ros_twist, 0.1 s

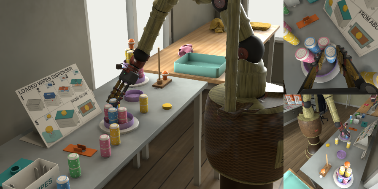R 615 285 114, 9 64 -77, 99 -15 0, 38. Camera -829 1301 901, 71 -59 -39, -65 -75 -5

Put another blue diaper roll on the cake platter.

twist: {linear: {x: -0.010, y: -0.004, z: -0.039}, angular: {x: 0.00, y: 0.00, z: 0.00}}
gripper: {position: 0.035}
